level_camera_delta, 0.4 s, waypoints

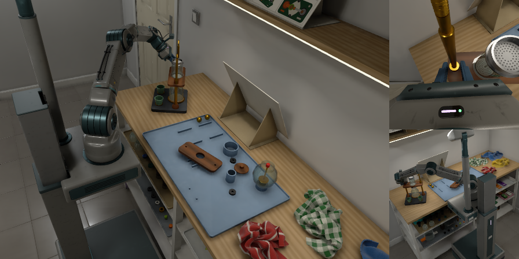R -46 820 1605, 67 74 3, 4 0 -100, 30. Base. Camera 1024, 4 63 78, 100 -7 0

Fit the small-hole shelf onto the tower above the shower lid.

R465455498499500501500 B500500500
